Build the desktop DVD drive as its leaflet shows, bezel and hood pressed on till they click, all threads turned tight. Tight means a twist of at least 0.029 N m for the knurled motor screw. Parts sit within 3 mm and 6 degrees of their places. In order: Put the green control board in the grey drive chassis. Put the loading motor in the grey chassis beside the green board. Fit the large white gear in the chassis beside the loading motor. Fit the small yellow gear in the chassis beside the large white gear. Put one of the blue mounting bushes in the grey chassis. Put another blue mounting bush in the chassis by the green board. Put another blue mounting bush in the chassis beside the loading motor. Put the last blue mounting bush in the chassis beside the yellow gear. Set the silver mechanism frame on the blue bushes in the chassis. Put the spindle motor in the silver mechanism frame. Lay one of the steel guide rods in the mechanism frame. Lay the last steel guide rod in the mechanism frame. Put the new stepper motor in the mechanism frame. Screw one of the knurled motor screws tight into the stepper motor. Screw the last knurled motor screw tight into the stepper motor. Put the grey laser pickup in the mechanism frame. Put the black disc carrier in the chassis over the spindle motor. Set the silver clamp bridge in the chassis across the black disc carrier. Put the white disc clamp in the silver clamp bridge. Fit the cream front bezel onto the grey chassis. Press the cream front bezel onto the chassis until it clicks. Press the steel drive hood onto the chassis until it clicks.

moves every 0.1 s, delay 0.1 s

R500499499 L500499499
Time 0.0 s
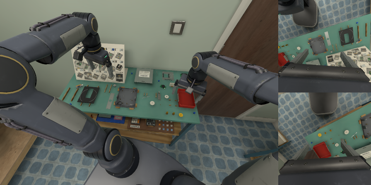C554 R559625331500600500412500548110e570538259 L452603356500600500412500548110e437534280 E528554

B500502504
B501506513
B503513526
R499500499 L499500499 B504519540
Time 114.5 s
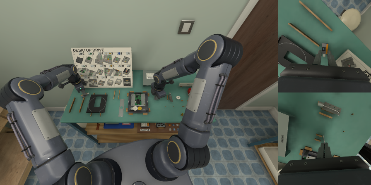C555 R529673357500600500544500410002e558552319 L397674371500600500444500583019e400578302 E485554

R466494502500470500500
R461498502500466500500
R460499502500464500500
R460499502500464500500
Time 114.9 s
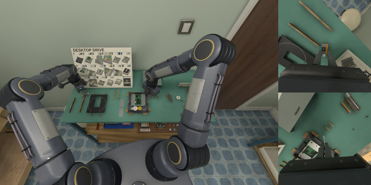C555 R516670359500600500576500435002e554553321 L397674371500600500444500583019e401578302 E485554

R461499502500465501500
R464499502501468501500
R469499501501472501500
R477502501500479500500
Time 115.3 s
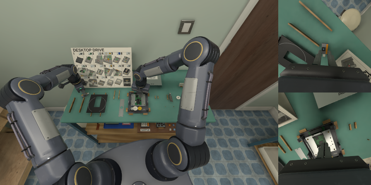C555 R498670360500600500599500484002e547559328 L397674371500600500444500583019e401578302 E485554

R488508500500489500500
R495510500500495500500
R499507499
hold
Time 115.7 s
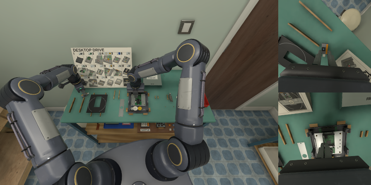C555 R494672360500600500600500499002e545562330 L397674371500600500444500583019e401578302 E485554

R501500499
hold
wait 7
R500501499
R501503500499500500500
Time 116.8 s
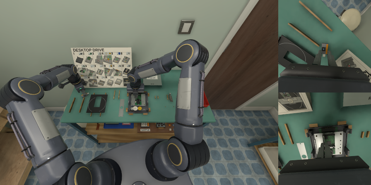C555 R494673360500600500600500499002e545563331 L397674371500600500444500583019e401578302 E485554

R501505500
R501505500
R500506499
R500506499
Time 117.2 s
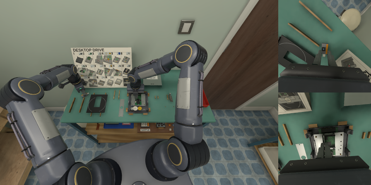C555 R494675361500600499600500499002e544564332 L397674371500600500444500583019e401578302 E485554

R500504499
hold
hold
R501500499499499500510
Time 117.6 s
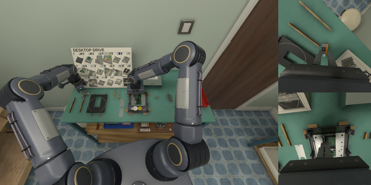C555 R494677361500600499600500499002e544565332 L397674371500600500444500583019e401578302 E485554

hold
hold
hold
hold
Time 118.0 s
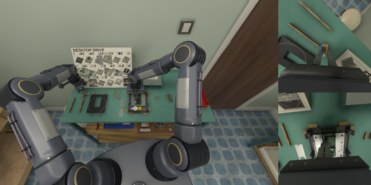C555 R494677361500600498600500500012e544565333 L397674371500600500444500583019e401578302 E485554

hold
R500496499
R501489499500501501500
R504482503500505501500
